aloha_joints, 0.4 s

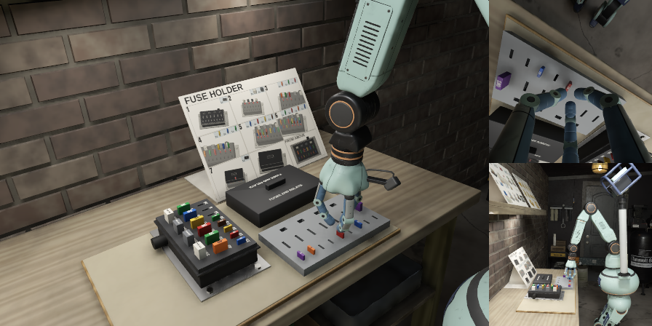R joints -12 23 136 -6 12 -78, 335 72 72, 7 1 -100, -11 99 0, 15, tips 0 -15 147, 13 8 146, -13 8 146. Torso joints 306. Base. Camera -175 546 555, 80 -41 -44, -48 -87 -6
[-0.206, 0.397, 2.376, -0.111, 0.206, -1.369, 0.10, 0.000, -0.015, 0.147, 0.013, 0.008, 0.146, -0.013, 0.008, 0.146, 0.306, 0.000, 0.000, 0.000]

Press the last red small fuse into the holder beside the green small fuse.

[-0.202, 0.418, 2.380, -0.133, 0.183, -1.337, 0.11, 0.000, -0.015, 0.146, 0.013, 0.008, 0.146, -0.013, 0.008, 0.146, 0.306, 0.000, 0.000, 0.000]
